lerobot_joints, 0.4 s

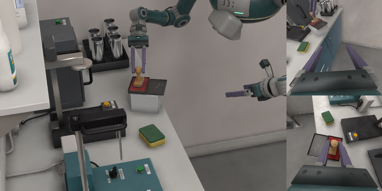R joints -20 23 38 119 63 -83 136, 295 -313 1063, 58 33 -75, 49 -87 0, 28. L joints 29 40 -35 82 107 -89 85, 278 98 1081, -30 -81 -50, -93 37 -6, 80. Torso joints 757. Camera 1671 593 2004, -71 -46 -54, -52 85 -3
{"right_j1.pos": -19.8, "right_j2.pos": 22.7, "right_j3.pos": 37.5, "right_j4.pos": 119.5, "right_j5.pos": 62.5, "right_j6.pos": -83.1, "right_j7.pos": 136.2, "right_grip.pos": 35, "left_j1.pos": 28.8, "left_j2.pos": 40.0, "left_j3.pos": -35.0, "left_j4.pos": 81.9, "left_j5.pos": 107.4, "left_j6.pos": -89.3, "left_j7.pos": 85.2, "left_grip.pos": 100, "t1.pos": 756.7}

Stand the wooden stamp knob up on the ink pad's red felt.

{"right_j1.pos": -19.8, "right_j2.pos": 22.7, "right_j3.pos": 37.4, "right_j4.pos": 119.4, "right_j5.pos": 62.4, "right_j6.pos": -83.1, "right_j7.pos": 136.2, "right_grip.pos": 65, "left_j1.pos": 28.8, "left_j2.pos": 40.1, "left_j3.pos": -35.0, "left_j4.pos": 82.0, "left_j5.pos": 107.4, "left_j6.pos": -89.3, "left_j7.pos": 85.2, "left_grip.pos": 100, "t1.pos": 756.5}
